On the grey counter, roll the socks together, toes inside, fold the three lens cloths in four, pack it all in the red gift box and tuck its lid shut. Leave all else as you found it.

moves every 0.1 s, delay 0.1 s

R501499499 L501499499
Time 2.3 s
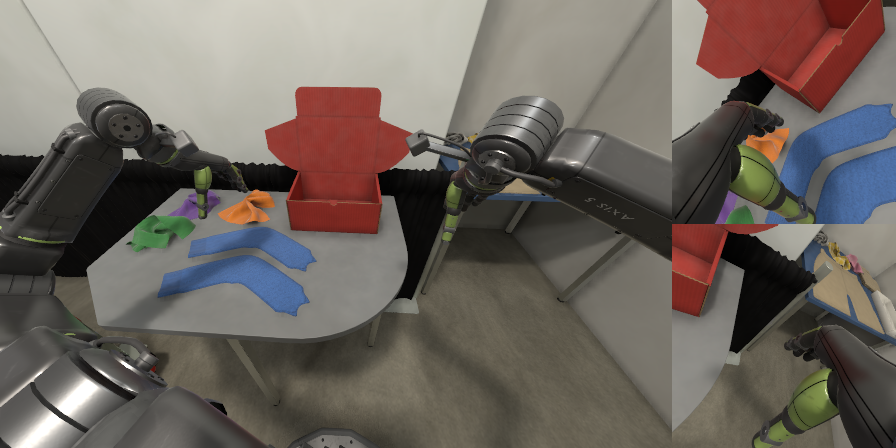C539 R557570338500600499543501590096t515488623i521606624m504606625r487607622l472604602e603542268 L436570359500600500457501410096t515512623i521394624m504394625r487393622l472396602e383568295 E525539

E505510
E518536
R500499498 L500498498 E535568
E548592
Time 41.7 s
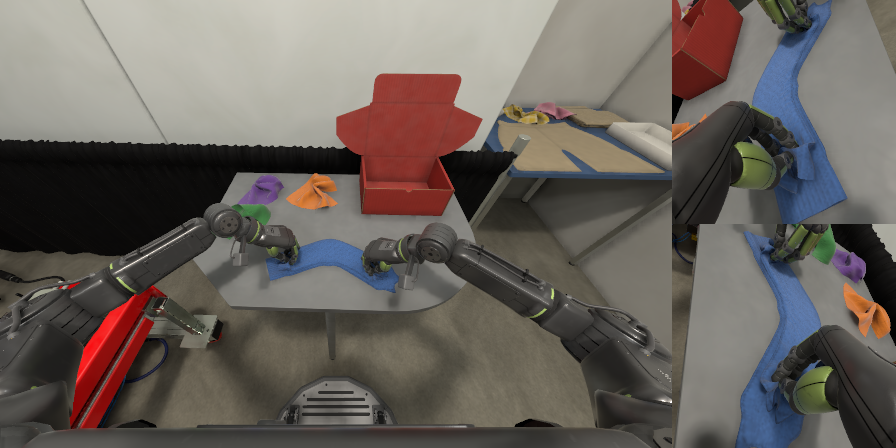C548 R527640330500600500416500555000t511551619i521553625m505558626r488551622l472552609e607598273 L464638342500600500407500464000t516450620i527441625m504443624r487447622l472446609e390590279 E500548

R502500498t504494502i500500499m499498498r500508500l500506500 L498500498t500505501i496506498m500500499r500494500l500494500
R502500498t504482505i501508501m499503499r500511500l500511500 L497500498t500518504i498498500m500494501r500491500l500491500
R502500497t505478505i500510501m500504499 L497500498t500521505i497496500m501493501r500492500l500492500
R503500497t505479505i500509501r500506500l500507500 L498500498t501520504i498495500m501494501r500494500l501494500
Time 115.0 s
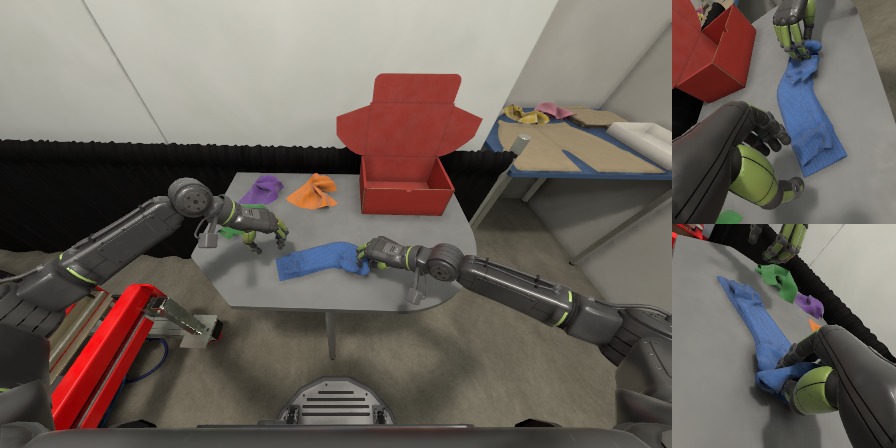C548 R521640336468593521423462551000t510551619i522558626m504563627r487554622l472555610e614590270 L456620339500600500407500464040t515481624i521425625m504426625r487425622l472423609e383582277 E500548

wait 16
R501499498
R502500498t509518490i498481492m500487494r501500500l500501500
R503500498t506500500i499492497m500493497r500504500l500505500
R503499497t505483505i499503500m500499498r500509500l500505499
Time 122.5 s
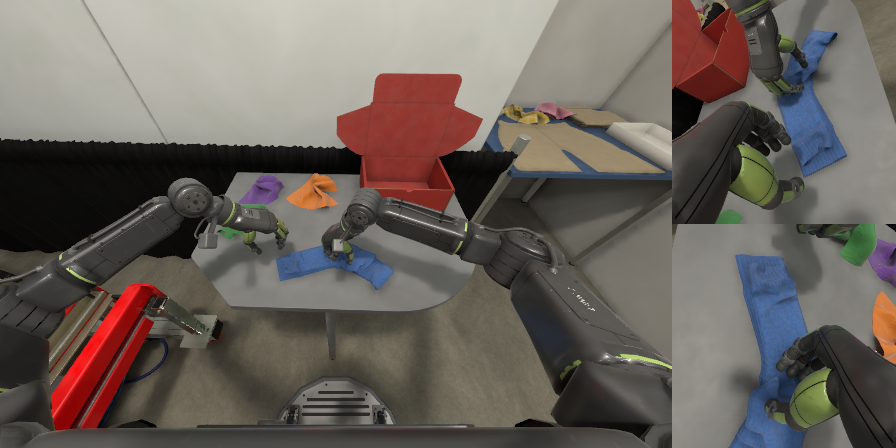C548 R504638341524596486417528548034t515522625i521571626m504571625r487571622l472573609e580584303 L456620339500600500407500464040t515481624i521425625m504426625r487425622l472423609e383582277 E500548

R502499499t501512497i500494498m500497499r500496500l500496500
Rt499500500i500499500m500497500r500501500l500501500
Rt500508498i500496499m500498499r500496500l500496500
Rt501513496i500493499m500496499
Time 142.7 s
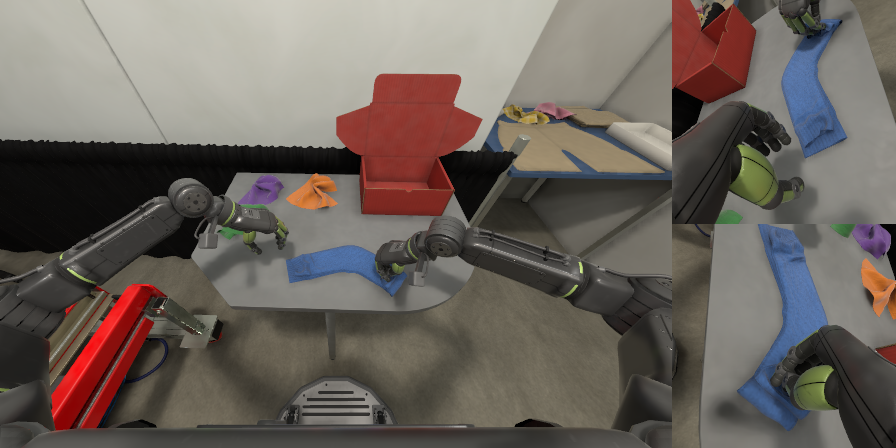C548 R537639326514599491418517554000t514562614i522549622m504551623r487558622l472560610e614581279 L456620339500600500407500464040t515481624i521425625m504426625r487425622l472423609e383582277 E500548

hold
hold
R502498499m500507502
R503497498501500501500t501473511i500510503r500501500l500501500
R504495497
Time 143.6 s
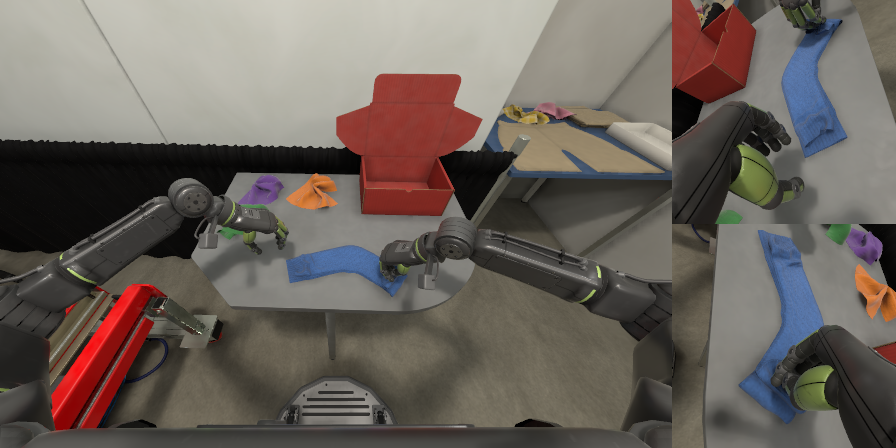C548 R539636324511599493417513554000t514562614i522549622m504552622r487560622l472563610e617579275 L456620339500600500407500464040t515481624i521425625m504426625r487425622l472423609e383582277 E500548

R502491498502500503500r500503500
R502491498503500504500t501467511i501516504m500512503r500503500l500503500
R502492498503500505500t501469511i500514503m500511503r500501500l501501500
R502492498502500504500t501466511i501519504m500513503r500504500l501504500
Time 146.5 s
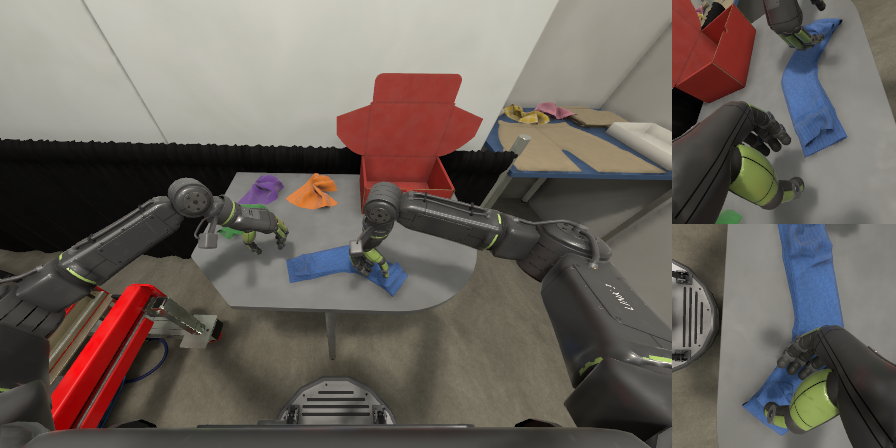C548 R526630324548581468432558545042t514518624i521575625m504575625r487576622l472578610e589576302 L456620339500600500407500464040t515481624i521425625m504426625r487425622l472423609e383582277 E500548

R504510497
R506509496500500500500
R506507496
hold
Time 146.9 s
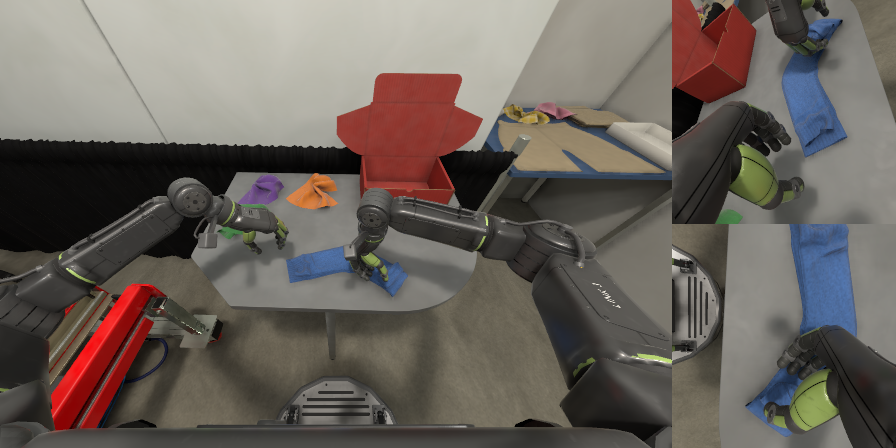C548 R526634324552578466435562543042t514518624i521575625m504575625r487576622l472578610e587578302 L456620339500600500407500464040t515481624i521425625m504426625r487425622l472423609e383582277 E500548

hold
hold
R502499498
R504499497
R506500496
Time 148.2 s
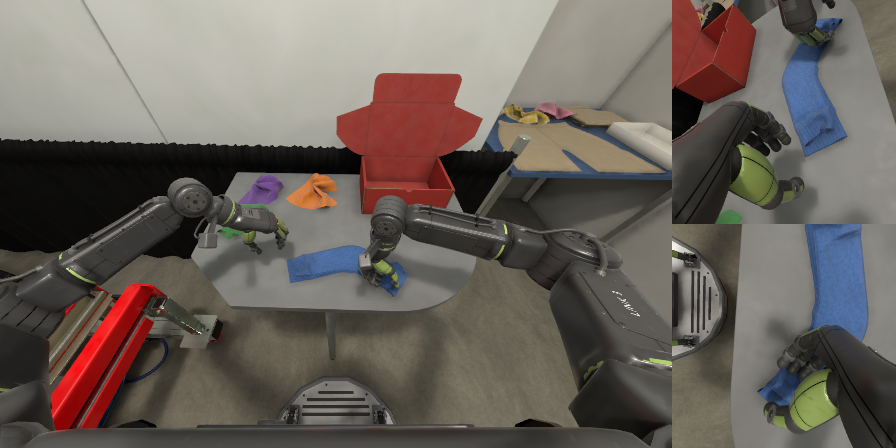C548 R533635320551579466434561543042t514518624i521575625m504575625r487576622l472578610e595578298 L456620339500600500407500464040t515481624i521425625m504426625r487425622l472423609e383582277 E500548

R504498497
hold
hold
R501499499
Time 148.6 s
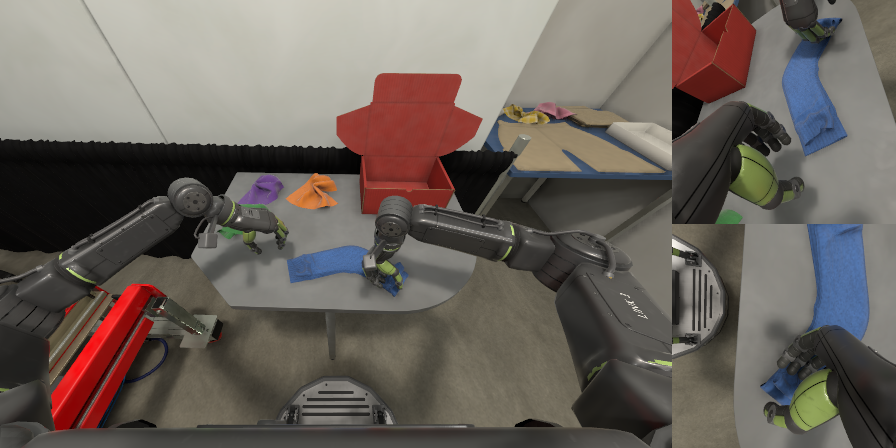C548 R535635319551579466434561543042t514518624i521575625m504575625r487576622l472578610e596578298 L456620339500600500407500464040t515481624i521425625m504426625r487425622l472423609e383582277 E500548

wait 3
R502499500
R504499500
R507498499
R508498498
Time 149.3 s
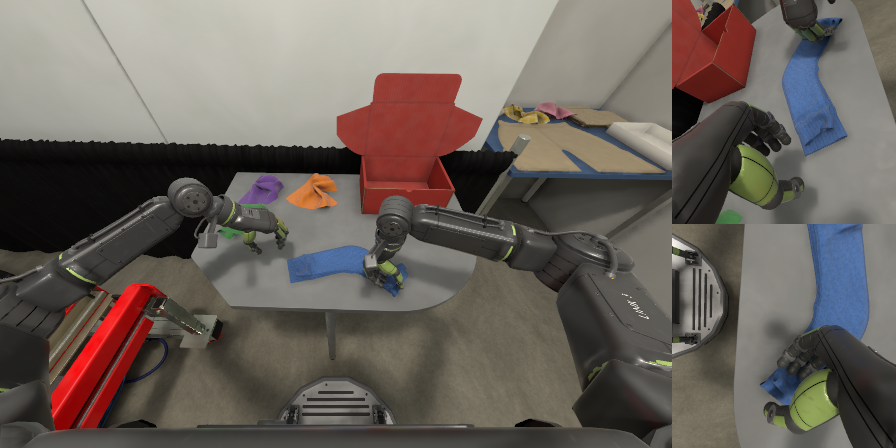C548 R535635319551579466434562543042t514518624i521575625m504575625r487576622l472578610e596578297 L456620339500600500407500464040t515481624i521425625m504426625r487425622l472423609e383582277 E500548

R508498499
R508498499
R508497499
R508496498
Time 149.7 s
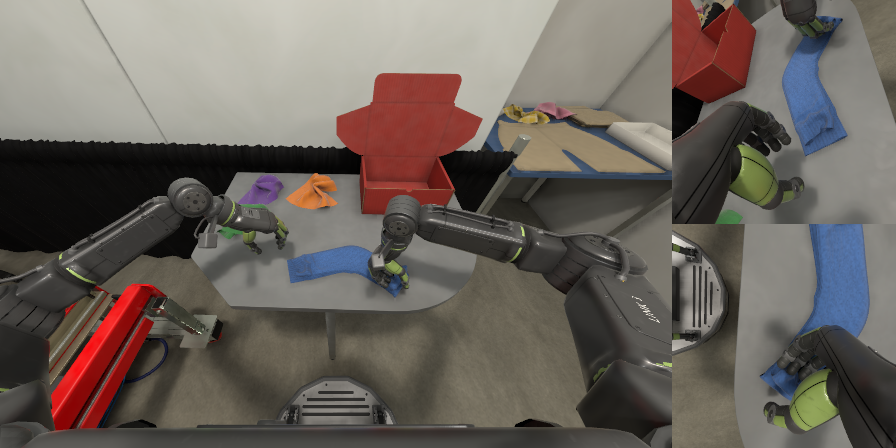C548 R539634319551579466434561543042t514518624i521575625m504575625r487576622l472578610e600577295 L456620339500600500407500464040t515481624i521425625m504426625r487425622l472423609e383582277 E500548

R508496497
R508497497
R508497497
R508497497
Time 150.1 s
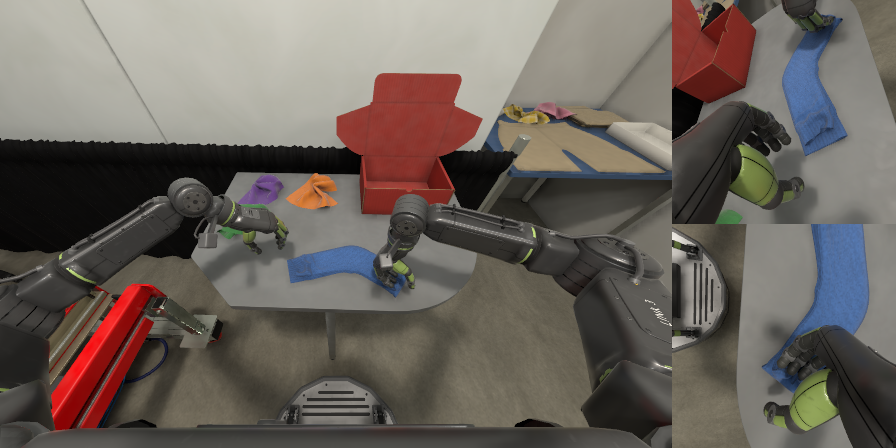C548 R542633318551579466434561543042t514518624i521575625m504575625r487576622l472578610e602576294 L456620339500600500407500464040t515481624i521425625m504426625r487425622l472423609e383582277 E500548

R508498497
R507498496
R506498496
R504499497
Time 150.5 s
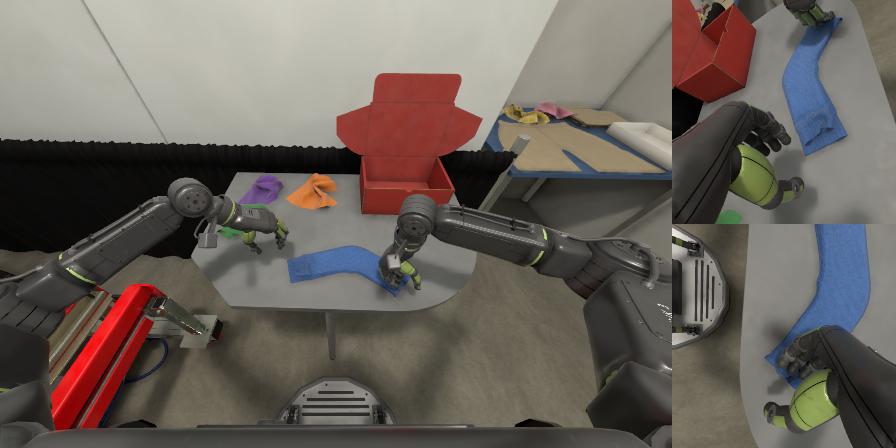C548 R545632317551579466434561543042t514518624i521575625m504575625r487576622l472578610e604575292 L456620339500600500407500464040t515481624i521425625m504426625r487425622l472423609e383582277 E500548

R502499498
R501499499
hold
hold
R500497500502500503500
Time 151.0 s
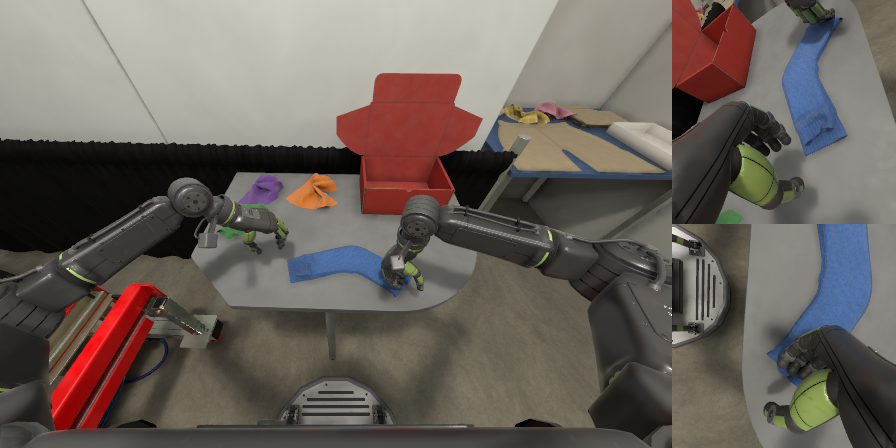C548 R546632316551579466434561543042t514518624i521575625m504575625r487576622l472578610e605575291 L456620339500600500407500464040t515481624i521425625m504426625r487425622l472423609e383582277 E500548

R499495502504500506500r500497500l500497500
R498494503506500509500i500499500r500499500l500500499
R497494503507500511500i500500501r500497500l500497500
R497495504508500512500t501506500i500498500m500499500r500496500l500496500
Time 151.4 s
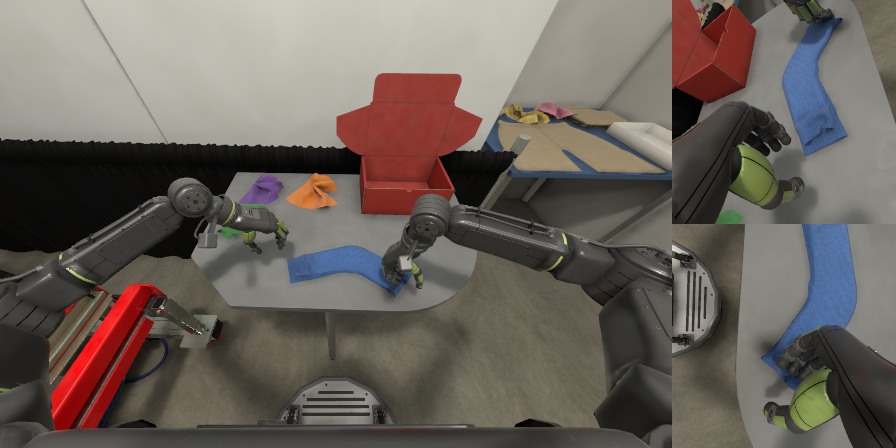C548 R545631318543586472428551547042t515518624i521575625m504575625r487574622l472576609e608575288 L456620339500600500407500464040t515481624i521425625m504426625r487425622l472423609e383582277 E500548

R496496504508500513500t501500500i500499500m500501500r500499500l500499500
R496498505509500514500t501506499i500496499m500498500r500497500l500497500
R495499505510500514500t500499500i500499500m500501500r500500499l501500500
R495500505510500515500m500498500r500502500l500502500
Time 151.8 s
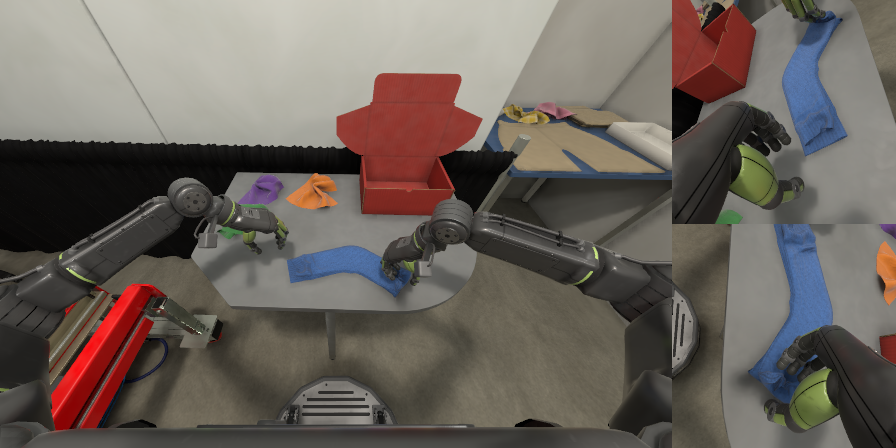C548 R542630321523596485420527553036t515523624i521572625m504574625r487571622l472573609e616575279 L456620339500600500407500464040t515481624i521425625m504426625r487425622l472423609e383582277 E500548

R494501505509500515500t500499500m500501500r500501500l501500500
R495502505508500513500t500499500m500498500r500502500l500502500
R494504504506500510500
R495506504504500505500r500501500e501501497
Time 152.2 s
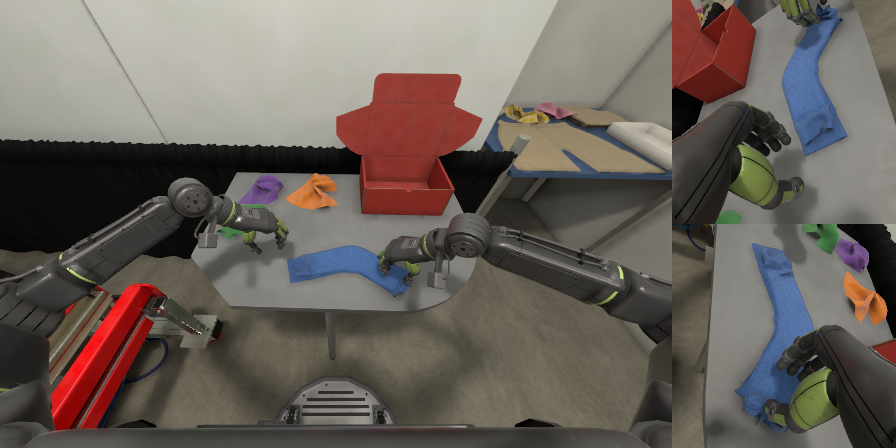C548 R539631324506600496417507555038t515521624i521573625m504574625r487573621l473574609e619576273 L456620339500600500407500464040t515481624i521425625m504426625r487425622l472423609e383582277 E500548

R495508503
R496508501
R498507500
hold
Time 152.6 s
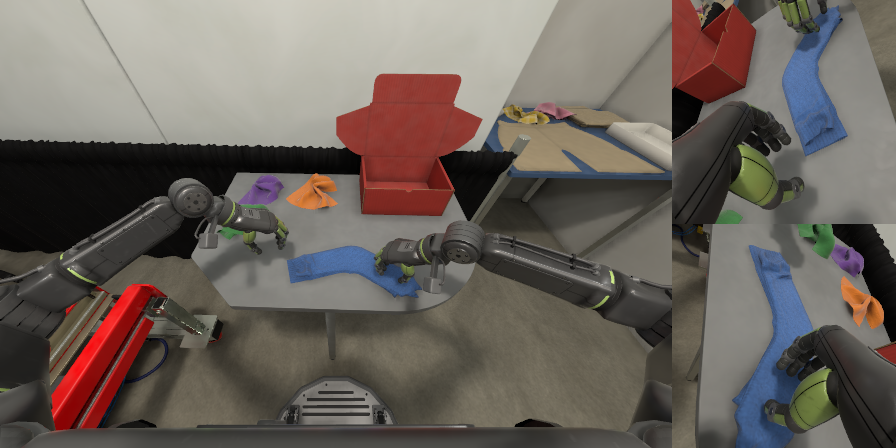C548 R537635325503600499416503555037t515521624i521573625m504573625r487574621l473575609e619578273 L456620339500600500407500464040t515481624i521425625m504426625r487425622l472423609e383582277 E500548

hold
hold
R503499498501500502500m500501500
R505499496502500504500t500498500i500501500m500502500r500501500l500502500
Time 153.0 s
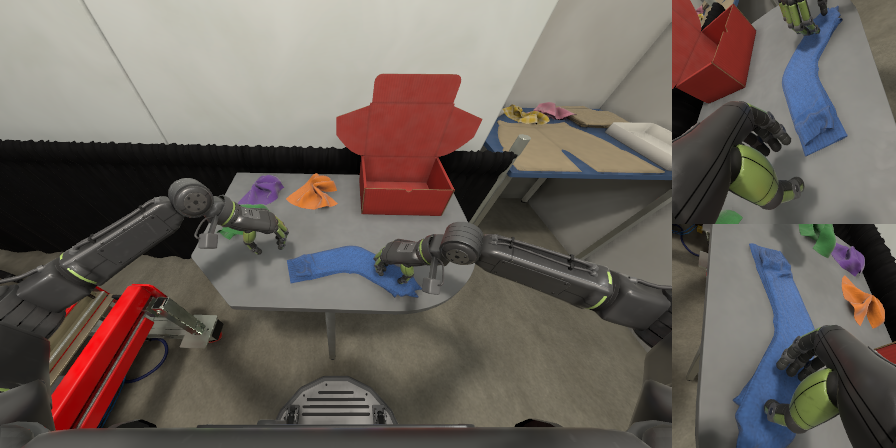C548 R537635325503600499416503555037t515521624i521573625m504573625r487574621l473575609e619578273 L456620339500600500407500464040t515481624i521425625m504426625r487425622l472423609e383582277 E500548

R507499495502500505500
R509500495503500505500t500498500i500502500m500502500r500502500l500502500
R509500494503500504500
R508500494502500503500
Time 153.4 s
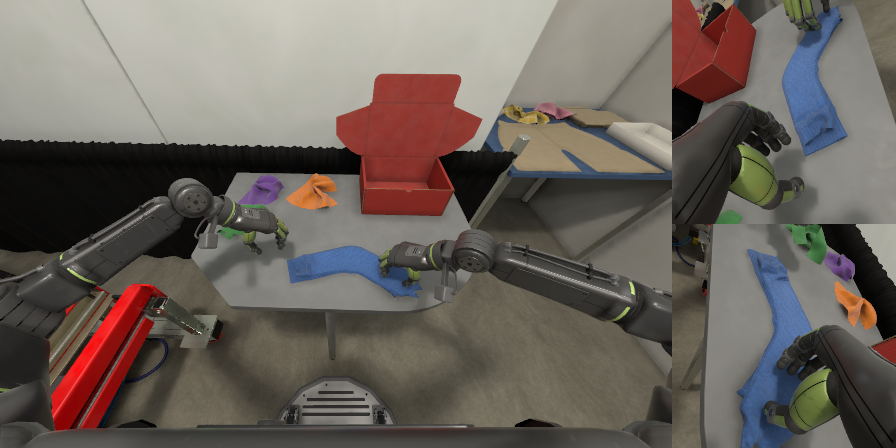C548 R540636324496600503417495555041t515519624i521575625m504575625r487575621l473577609e622577267 L456620339500600500407500464040t515481624i521425625m504426625r487425622l472423609e383582277 E500548

R508501495
R507503495
R505505496
R503507497
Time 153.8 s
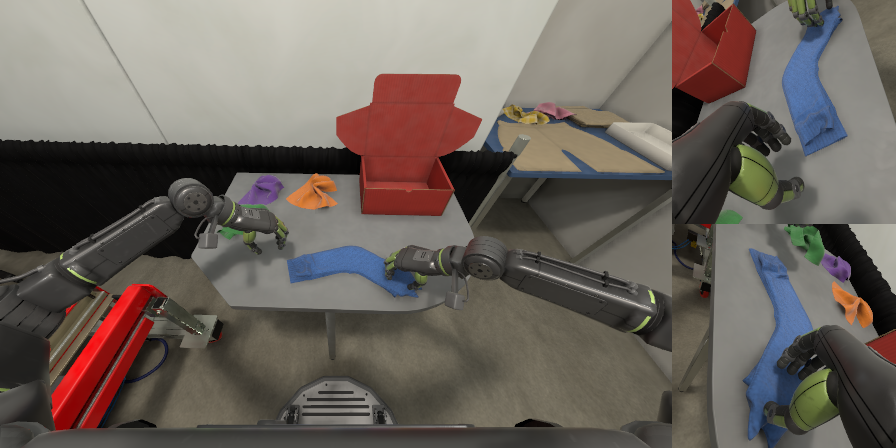C548 R543637322494600504417493555042t515519624i521575625m504575625r487576621l473577609e625575263 L456620339500600500407500464040t515481624i521425625m504426625r487425622l472423609e383582277 E500548

R502506498
R500504499
R500502499
hold
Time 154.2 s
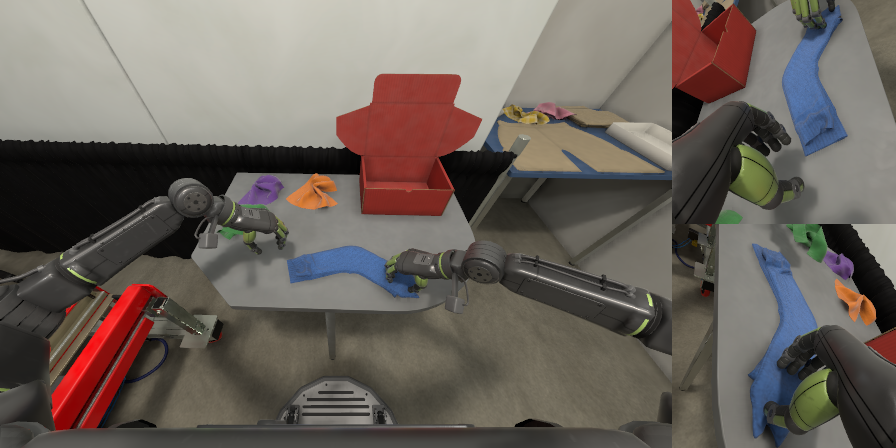C548 R544639321494600504417493555042t515519624i521575625m504575625r487576621l473577609e625575262 L456620339500600500407500464040t515481624i521425625m504426625r487425622l472423609e383582277 E500548

R500499499
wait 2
R500500499
R500502499
R499503499
R499503500
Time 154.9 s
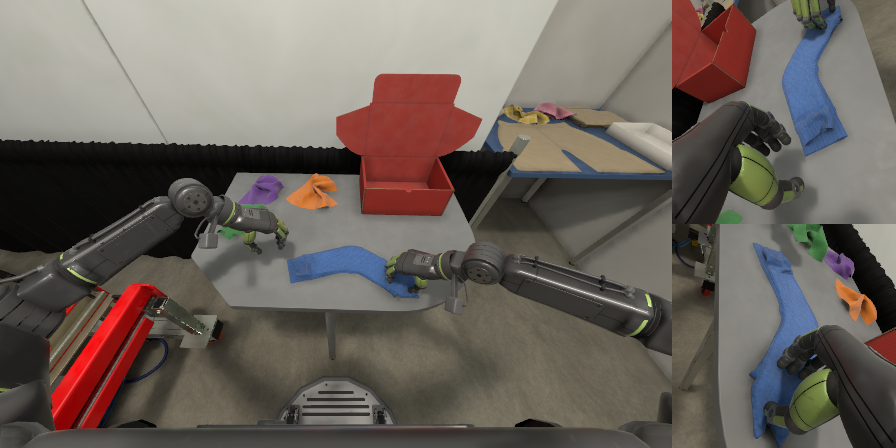C548 R544640321494600504417493555042t515519624i521575625m504575625r487576621l473577609e625576262 L456620339500600500407500464040t515481624i521425625m504426625r487425622l472423609e383582277 E500548

R500503500
R500502499
R500503499
hold
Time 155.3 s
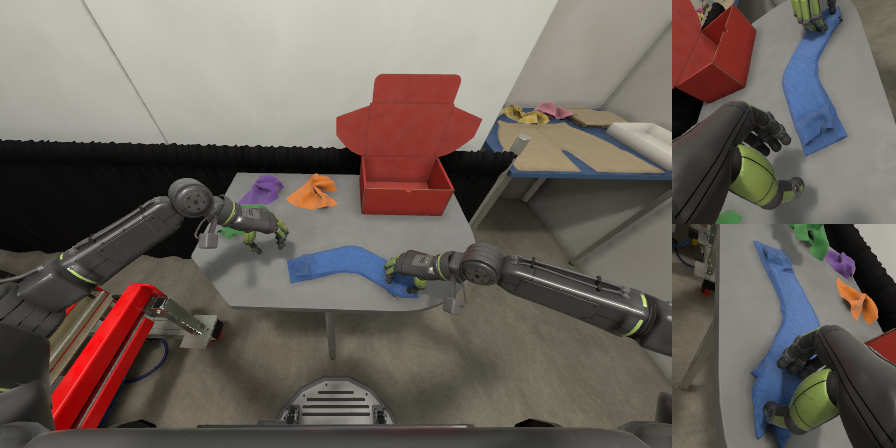C548 R544641322494600504417493555042t515519624i521575625m504575625r487576621l473577609e624576263 L456620339500600500407500464040t515481624i521425625m504426625r487425622l472423609e383582277 E500548

Rt500499501m500500501
R500502499
hold
R500502498500500501500t499500500
Rt499500500
hold
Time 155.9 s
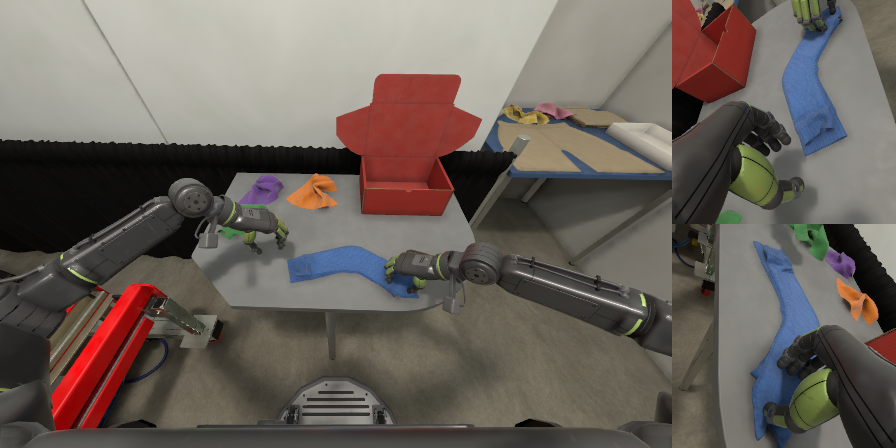C548 R544641322494600504417493555042t515518624i521575625m504575626r487576621l473577609e624576263 L456620339500600500407500464040t515481624i521425625m504426625r487425622l472423609e383582277 E500548

Rt500501500i500499500m500499500r500496500l500496500
Rt501509499i500495499m500497499r500494500l500494500
R500503499501500501500t501518497i500491499m500495499r500494500
Rt502527493i500487497m500492498r500496500l500496500
R500502499501500502500t502525492i500487497m500492498r500496500l500496500
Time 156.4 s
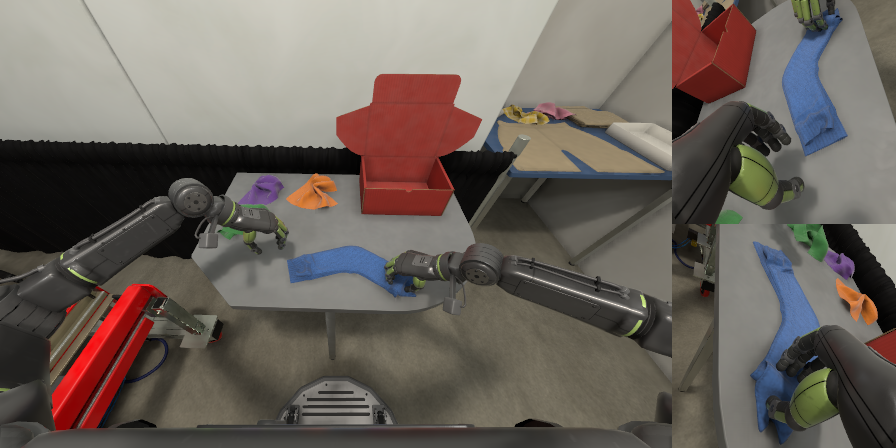C548 R543641322493600504417492555026t515529623i521569625m504571625r487570621l472572609e624576263 L456620339500600500407500464040t515481624i521425625m504426625r487425622l472423609e383582277 E500548

Rt502517494i499489497m500492498r500495500l500495500
R500500499501500501500t501508497i499492498m500494499r500495500l500495500
R499501499501500501500t501505499i500492499m500495500r500495500l500495500
Rt501507498i500491499m500495500
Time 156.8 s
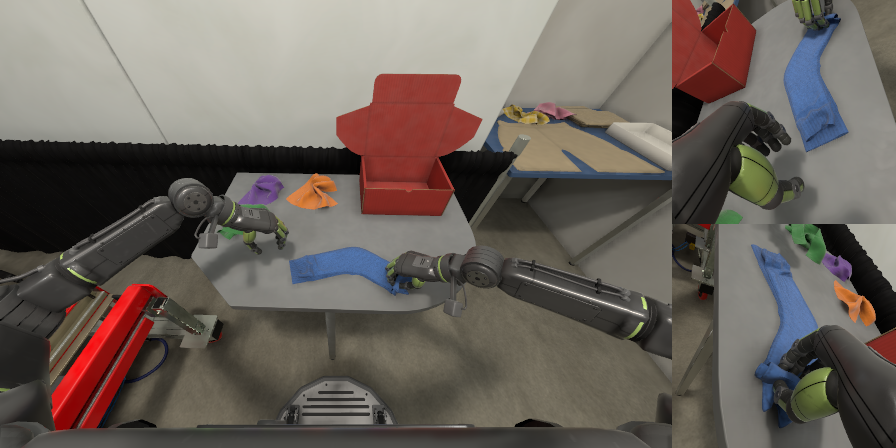C548 R543642322491599506417489555005t516543619i520562623m504564623r487564621l472566609e625577262 L456620339500600500407500464040t515481624i521425625m504426625r487425622l472423609e383582277 E500548

R499502500500500501500t501508497i500491498m500495499r500496500l500497500
R499502500500500501500t501511496i499490497m500494499l500497500
R499502499501500501500r500497500l500497500
R500502499501500501500t501513495i500490497m500495499
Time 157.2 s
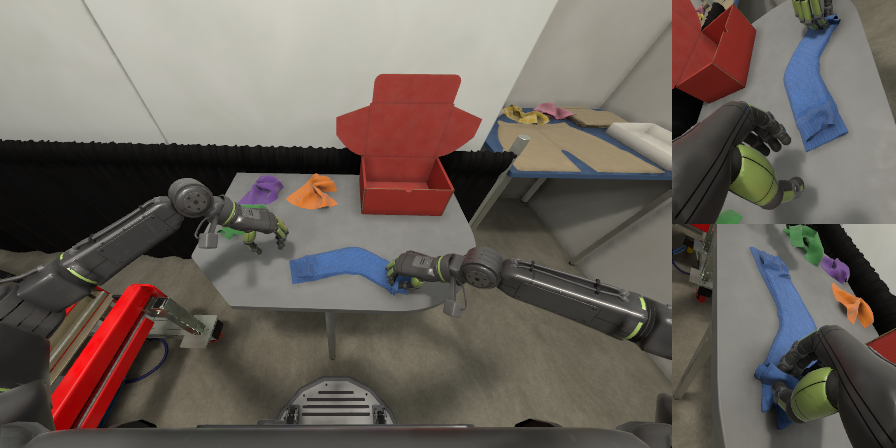C548 R543642322489599507417487554004t516542620i520561624m504561624r487560622l472562609e625577262 L456620339500600500407500464040t515481624i521425625m504426625r487425622l472423609e383582277 E500548

R500502499500500501500t501514494i500488496m500494498r500498500l500498500
R500502499500500501500t501515494r500498500
R499503499500500501500
R499502499500500501500i500487496r500498500l500499500
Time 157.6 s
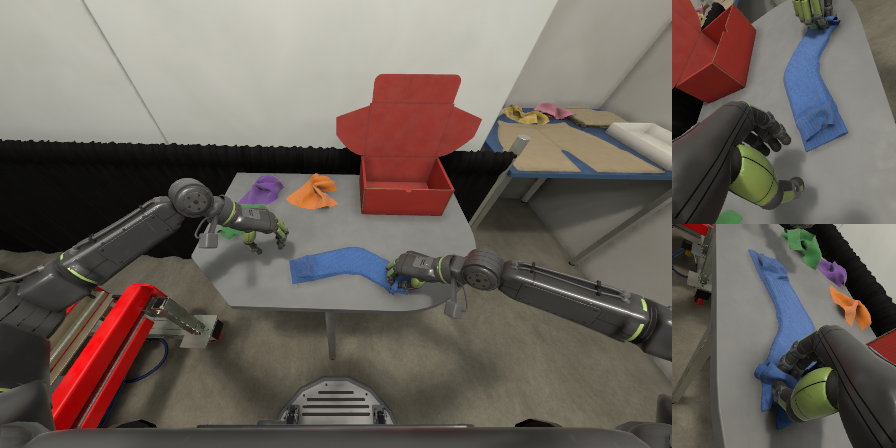C548 R542642322487599508417485554003t517543620i521561624m504561624r487559622l472560609e625577261 L456620339500600500407500464040t515481624i521425625m504426625r487425622l472423609e383582277 E500548

R500502499500500501500t501515494m501494499
R500503500501500501500l500499500
Rt501516493i499486495m501493498r500498500l500498500
R500502499500500501500t501517493i499485495
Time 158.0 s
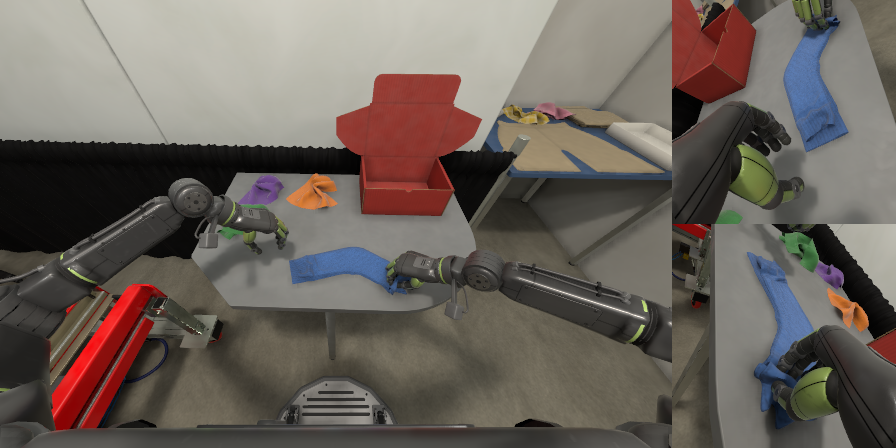C548 R542642323485598510418483554003t517543621i522561625m504560624r487557622l472559609e625577261 L456620339500600500407500464040t515481624i521425625m504426625r487425622l472423609e383582278 E500548

Rm500493498
hold
Rr500498500
Rt501518492i498484494m500492497l500499500
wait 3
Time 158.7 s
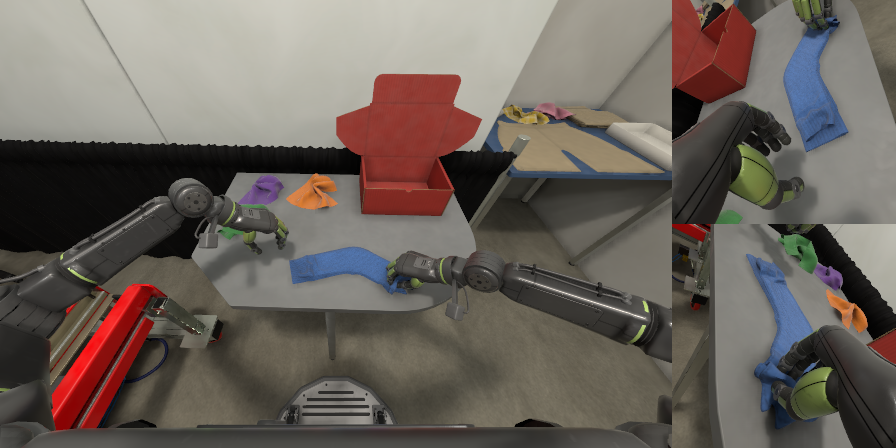C548 R542642323485598510418482554003t517543621i520561625m503559625r487555622l472557609e625577261 L456620339500600500407500464040t515481624i521425625m504426625r487425622l472423609e383582278 E500548

R500502500
R499497500
R498492501
R495485503500500499500
R493479504500499499500m501492497l501499500
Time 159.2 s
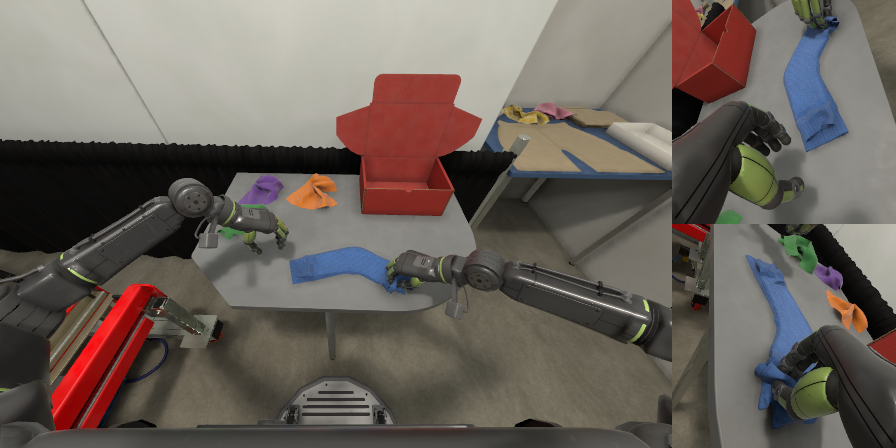C548 R541640323485598509418483554003t516543621i520561625m503559625r487555622l472557609e625576261 L456620339500600500407500464040t515481624i521425625m504426625r487425622l472423609e383582277 E500548

R493476504501498499500
R493477504502497499500t502519491r500499499
R493478504502496499500
R493478505503496499500i500483494
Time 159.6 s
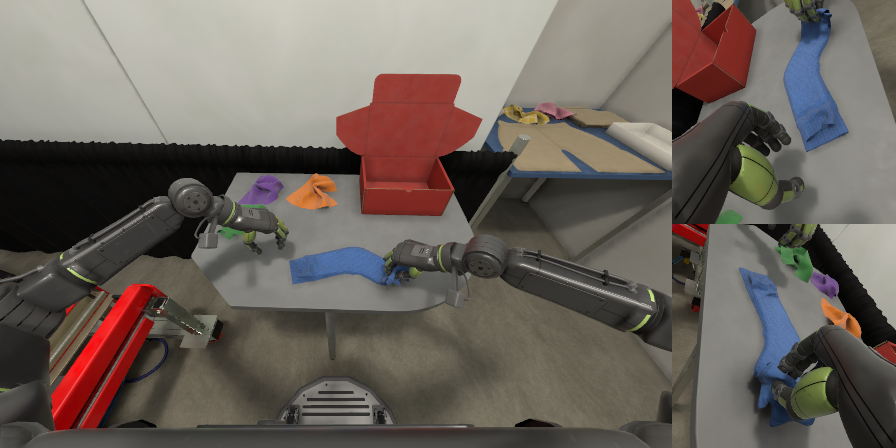C548 R538631325486599510415483551003t517542621i520561625m504559625r487554622l473556609e624575264 L456620339500600500407500464040t515481624i521425625m504426625r487425622l472423609e383582277 E500548

R493478506505495499500
R493479506506495498500
R492479507507494498500m501492497
R492480507507493499500
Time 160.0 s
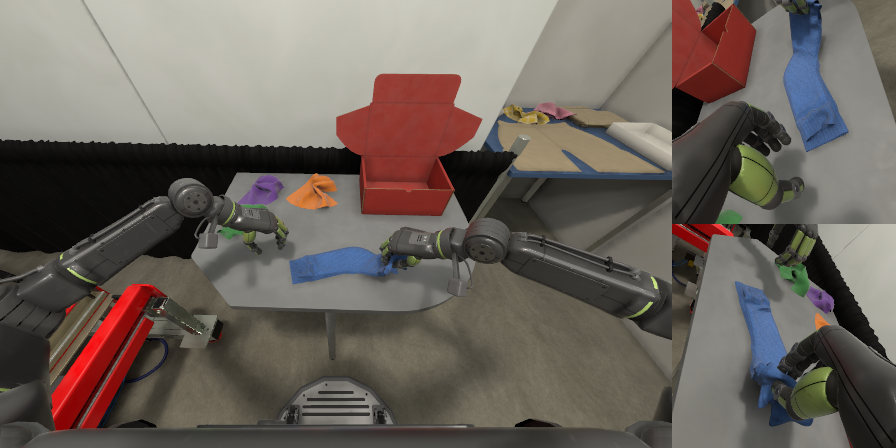C548 R536622328488598516412482543003t517542622i520561626m504559625r487554621l473556609e623573267 L456620339500600500407500464040t515481624i521425625m504426625r487425622l472423609e383582277 E500548

R494484506506494499500
R497489504504496499500r500499500
R498494501503498500500t501520491
Rm500492496l500499500
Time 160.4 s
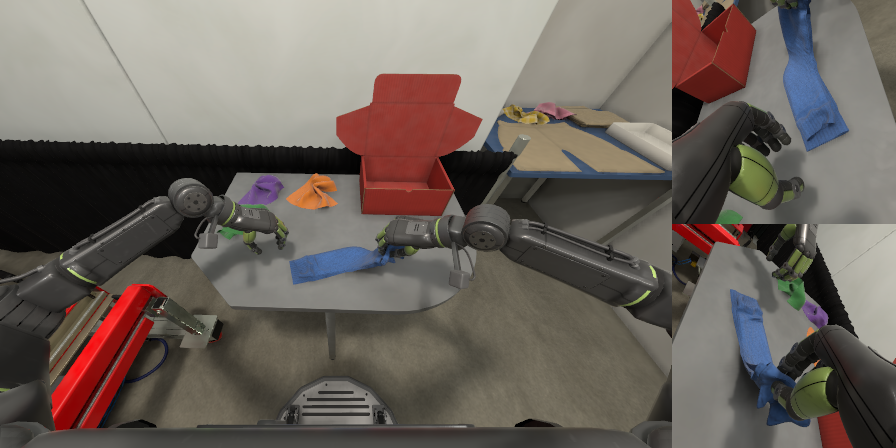C548 R533616331488597522408480535003t517542622i520561626m504559625r487554621l473556609e622573269 L456620339500600500407500464040t515481624i521425625m504426625r487425622l472423609e383582277 E500548

hold
hold
Ri500482494m501491496
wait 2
Ri500482493
R500496500r500499500
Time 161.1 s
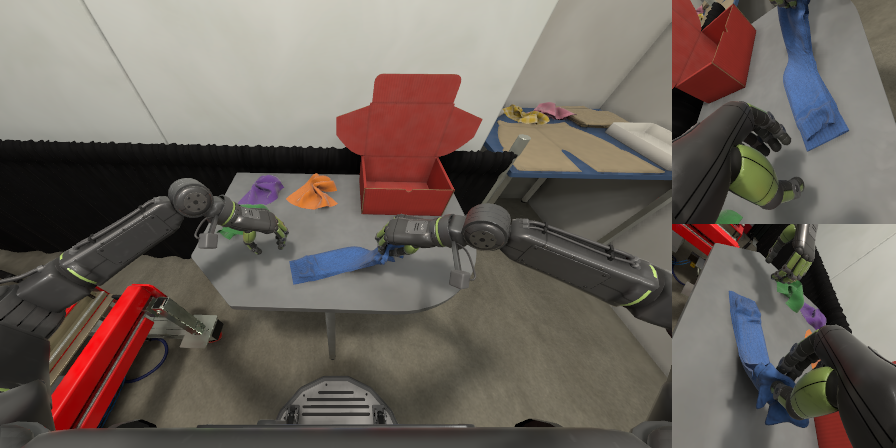C548 R533616331487596524408480534003t517542622i521561626m504558625r487553621l473555609e622573269 L456620339500600500407500464040t515481624i521425625m504426625r487425622l472423609e383582277 E500548

R500489502501498500500
R501481505502497500500
R501475507503496500500t500521490
R502471507503495500500
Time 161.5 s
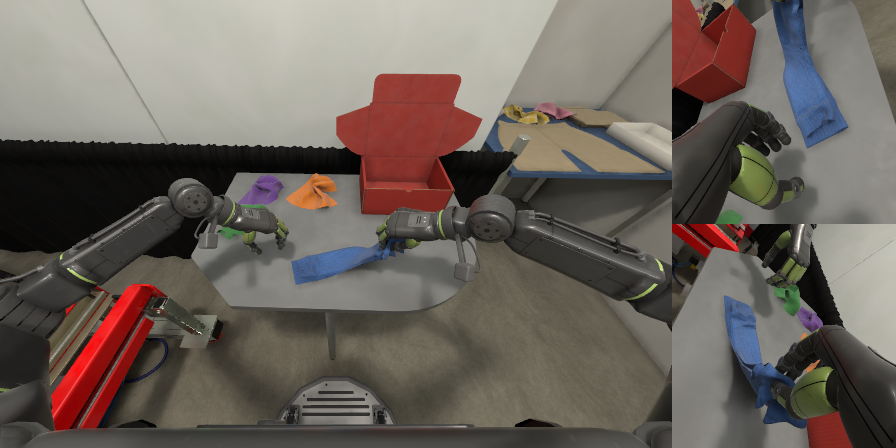C548 R533609333486596525407479530003t518542622i522560626m504559625r487552621l473555609e622571270 L456620339500600500407500464040t515481624i521425625m504426625r487425622l472423609e383582277 E500548

R502469508504495501500
R503470508503495501500
R504471507503495501500
R504472507503496500500
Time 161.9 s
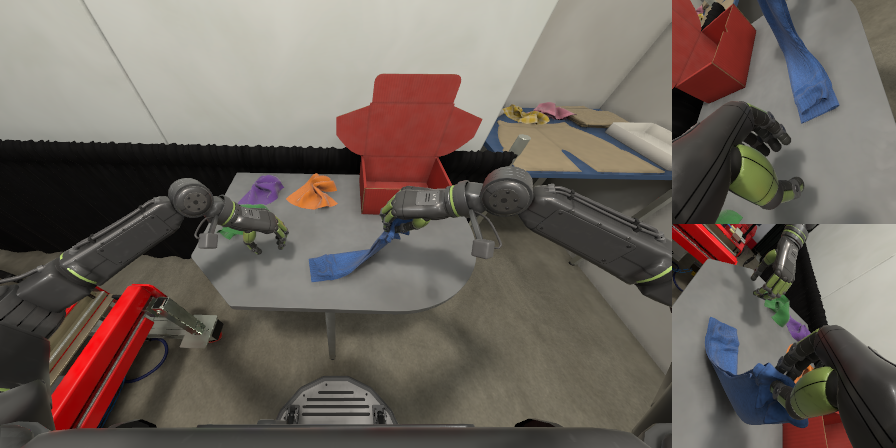C548 R534598337484594528406477523002t518542622i522560626m504559626r487552621l473555609e622568272 L456620339500600500407500464040t515481624i521425625m504426625r487425622l472423609e383582277 E500548

R504472507503497500500
R505472506502497500500
R506473506502497500500e499490505
R506473506502497500500
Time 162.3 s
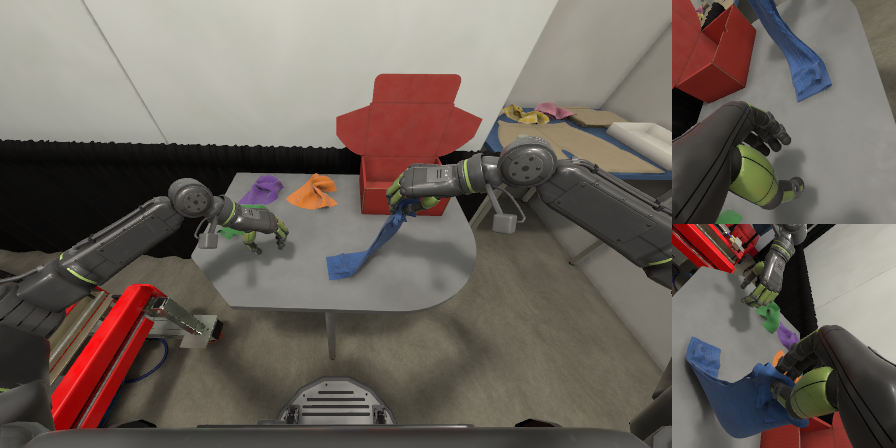C548 R536586340482593531405476517002t518542622i522560626m504559626r487552621l473555609e622565274 L456620339500600500407500464040t515481624i521425625m504426625r487425622l472423609e383582277 E500548

R507474505501497500500
R509475505501497500500
R512475505501498500500
R514475505501498500500
